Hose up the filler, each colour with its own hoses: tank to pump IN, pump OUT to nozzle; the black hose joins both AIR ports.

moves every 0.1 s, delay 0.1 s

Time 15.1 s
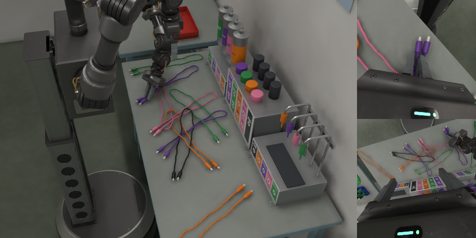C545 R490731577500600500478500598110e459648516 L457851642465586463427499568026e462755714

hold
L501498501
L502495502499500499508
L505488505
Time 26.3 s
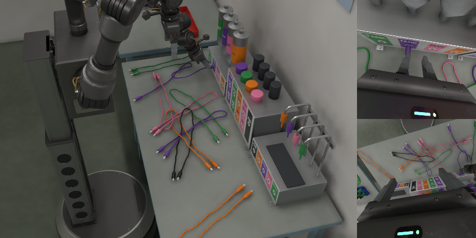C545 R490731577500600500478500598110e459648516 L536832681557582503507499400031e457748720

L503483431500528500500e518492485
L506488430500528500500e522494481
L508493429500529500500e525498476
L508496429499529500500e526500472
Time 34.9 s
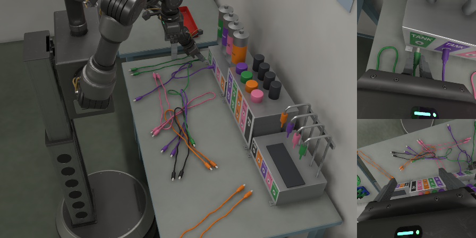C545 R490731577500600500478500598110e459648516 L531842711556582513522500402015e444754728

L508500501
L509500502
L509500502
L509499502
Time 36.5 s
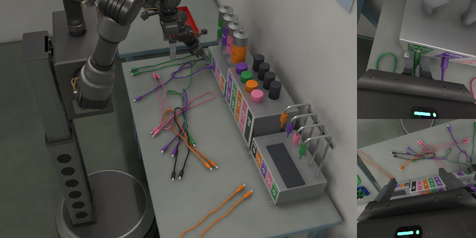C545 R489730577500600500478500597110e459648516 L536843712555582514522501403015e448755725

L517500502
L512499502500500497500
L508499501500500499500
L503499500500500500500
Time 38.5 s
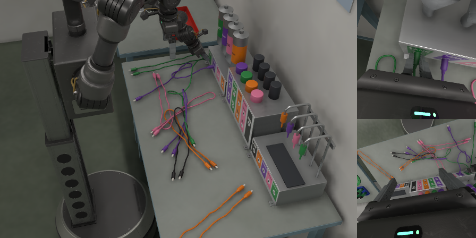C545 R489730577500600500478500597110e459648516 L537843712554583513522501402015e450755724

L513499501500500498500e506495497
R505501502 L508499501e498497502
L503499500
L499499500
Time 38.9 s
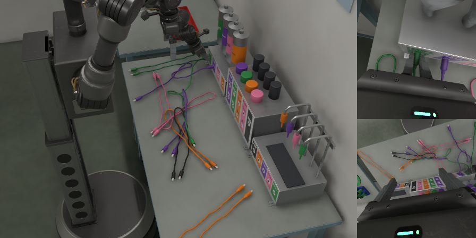C545 R490731577500600500478500598110e459648516 L537843712553584513522501402015e451753724

L499499500
L499499499
R499500500 L499499500500500498500
L498499500
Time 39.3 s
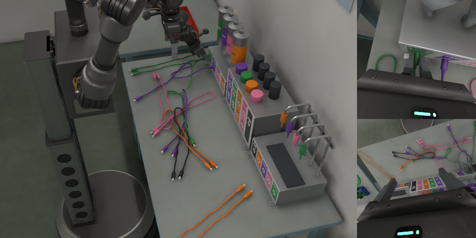C545 R490731577500600500478500598110e459648516 L537843712555583513522501402015e449754725

hold
hold
L499499500500500500500 B500500500
hold
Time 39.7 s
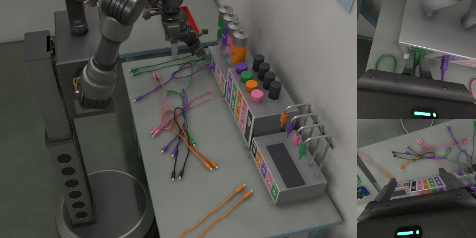C545 R491731577500600500478500598110e459648516 L537843712555582512522500402015e448754726

hold
hold
L500500500
hold
hold
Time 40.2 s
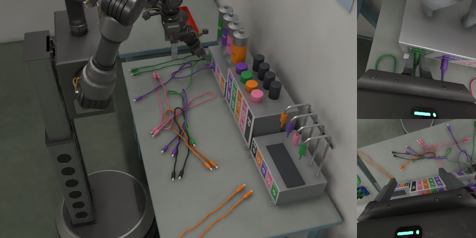C545 R490731577500600500478500598110e459648516 L537843712555582512522500402015e448754726

hold
L500500500500500500515
hold
hold
hold
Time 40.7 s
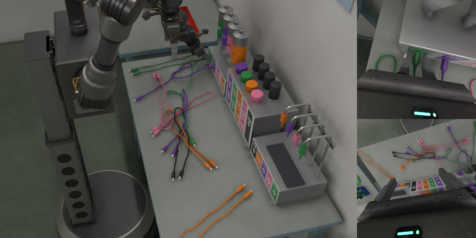C545 R490731577500600500478500598110e459648516 L537843712555582513522500402030e448754725

L499498499
L495492498500500499500
L491485495500501499500
L485478481500505499500
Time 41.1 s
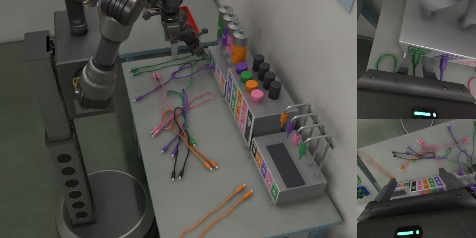C545 R490731577500600500478500598110e459648516 L535840711556582512522500402030e447752727

L483474465500511500504
L484477449501516500500
L488482438500520499500
L490487433500521499500e510494495
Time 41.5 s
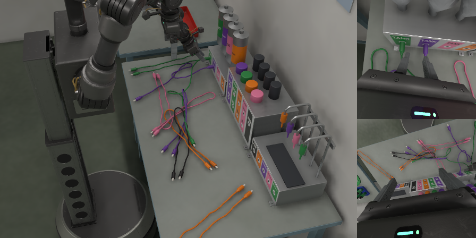C545 R490731577500600500478500598110e459648516 L530832697558582504506501400034e444749729

L491489432500522500500
L490491432500522500500
L489493432500522500500
L489496433499522499500
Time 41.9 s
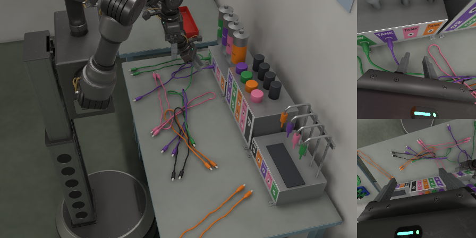C545 R490731577500600500478500598110e459648516 L526828670557581487476501403034e449747726

L489498432499522499500e524501482
L490500433499522499500e527501477
L490500432500523500500e529503474
L490501432500522500500e529507471
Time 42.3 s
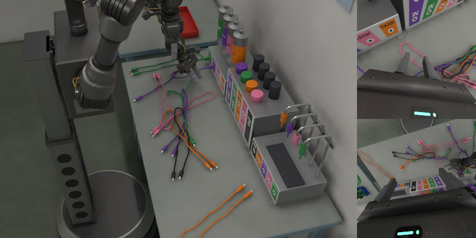C545 R490731577500600500478500598110e459648516 L521827643551580469447501415034e459748719

L489502432499522499500e528508468
L489504432499522499500
L489505433499522500500
L489507433499522500500
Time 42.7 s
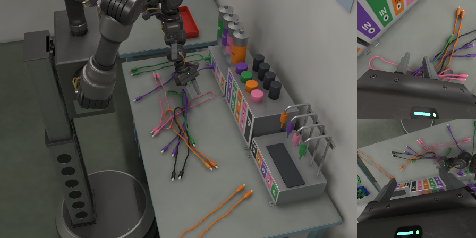C545 R490731577500600500478500598110e459648516 L516828612538580453422501438034e473752701

L490509434499522500500
L489511433499522499500
L490513438499520499500
L491521452499516500500e514513458
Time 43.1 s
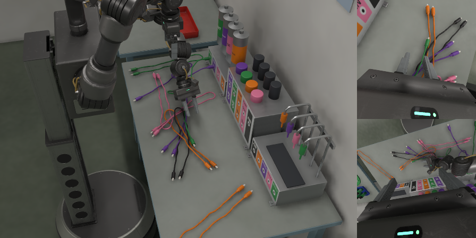C545 R490731577500600500478500598110e459648516 L513832589525579444408501461034e481755688

L495527469500510500500e507516470
L498524486500505500500
L499517496
L500508501
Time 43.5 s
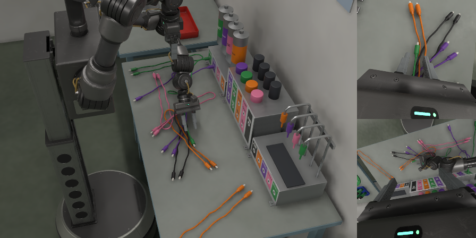C545 R490731577500600500478500598110e459648516 L511841577517579441404501473034e484762674

hold
L500500501
hold
L500500500500500500491
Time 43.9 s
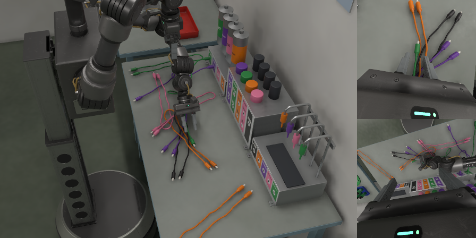C545 R490731577500600500478500598110e459648516 L511843577517579441404501473034e484763674

L501501499500499500500
L502504496
L503507492499498501500
L503511488499498501500
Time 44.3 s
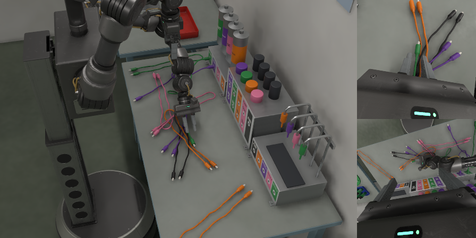C545 R490731577500600500478500598110e459648516 L511844576518579441404500472025e484765672

L504514486500497500500
L504515487
L504513489
L503512491500499500500
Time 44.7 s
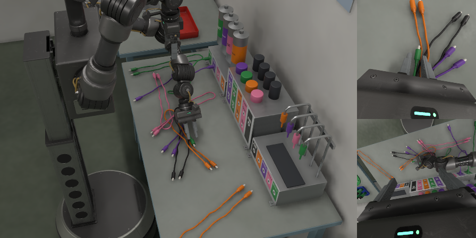C545 R490731577500600500478500598110e459648516 L513849571519579442405500469025e484768668

L502509493
L501507495
L502506497
L502505498
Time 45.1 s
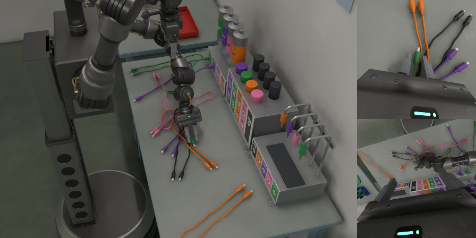C545 R490731578500600500478500598110e459648516 L513851569519579441405499469025e484771664

hold
R502500499
hold
L502504498500500499474
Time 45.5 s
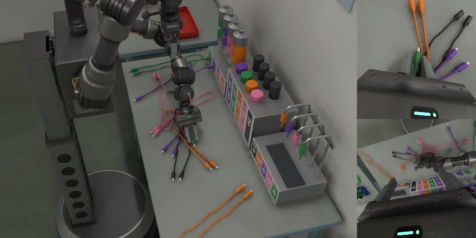C545 R490731578500600500478500598110e459648516 L513852569519579441405499469025e484771664

L502503498
hold
L503502500
hold
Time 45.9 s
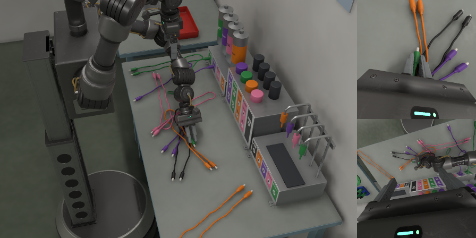C545 R490731577500600500478500598110e459648516 L513851569518579441405499469015e484771664

hold
hold
hold
hold
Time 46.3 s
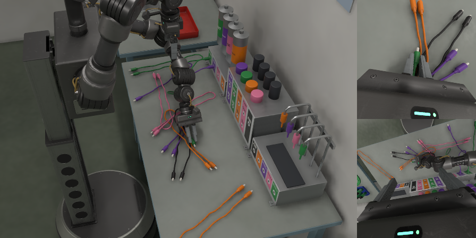C545 R490731577500600500478500598110e459648516 L513851569519579441405499469015e484771664

L503493500
L506485500501499499500
L517488501
L526498502500500499500
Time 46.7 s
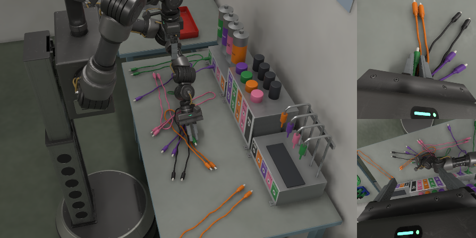C545 R490731577500600500478500598110e459648516 L516848569520579442405501468015e485768664

L521508502
L510512501
L503509501
L501503500
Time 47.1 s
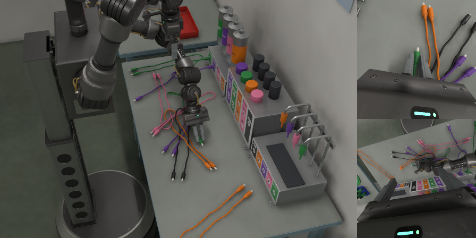C545 R490731577500600500478500598110e459648516 L522851569520579442405501469015e485769662

hold
hold
hold
L500500500500500500511
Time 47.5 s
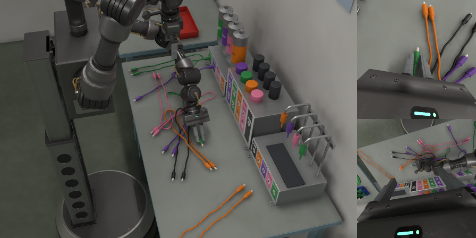C545 R490731577500600500478500598110e459648516 L522851569520579442405501468015e485770661

hold
hold
hold
L500499501
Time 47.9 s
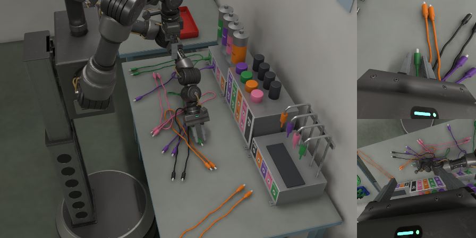C545 R490731577500600500478500598110e459648516 L522851569520579442405501468026e485770661

L499496503500500501500
L497490507500500501508
L496483512500500501500
L495480515
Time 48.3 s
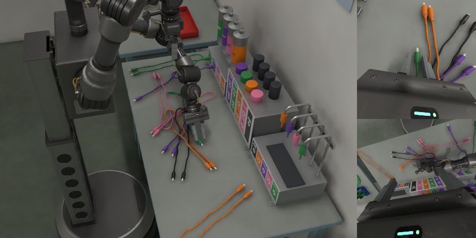C545 R490731577500600500478500598110e459648516 L521848572520579442405500468034e485767665

L495480515
L496484512
L497489508
L498494504
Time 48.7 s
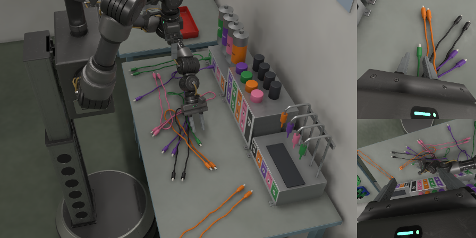C545 R490731577500600500478500598110e459648516 L519841577519579442405500468034e485762671

hold
hold
hold
L499503498500499500493
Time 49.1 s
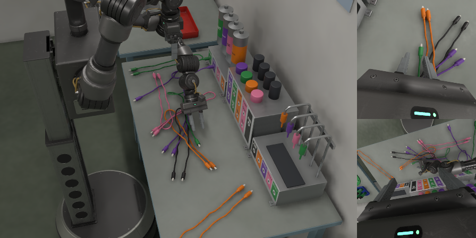C545 R490731577500600500478500598110e459648516 L519841577519579442405500468034e485762672

L499507495500498500500
L498513491500496500500
L498517488500495500500
L498519487500495500500
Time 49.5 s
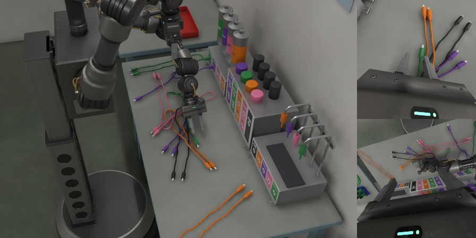C545 R490731577500600500478500598110e459648516 L519845574522579443407500464034e484766669

L499519487500496500500
L501516489500497500500
L502513491
L503512493
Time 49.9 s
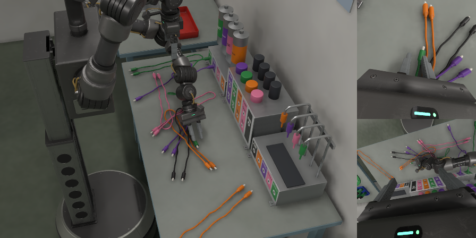C545 R490731578500600500478500598110e459648516 L519850570524579443408500460027e484770665

L503513493500500500473
L503514493
L504514494
hold
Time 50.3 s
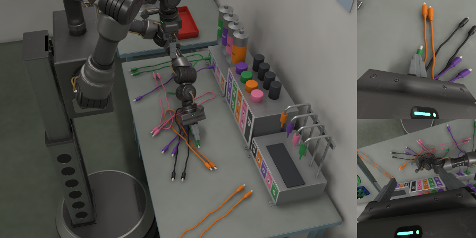C545 R489731578500600500478500598110e459648516 L518850570524578442408499461000e484771664

hold
hold
L503502498500500500500
hold
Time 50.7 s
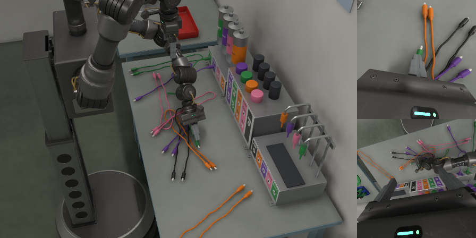C545 R489731578500600500478500598110e459649516 L518850570524578442408499461000e484771664

L503502498
L500502500
hold
hold
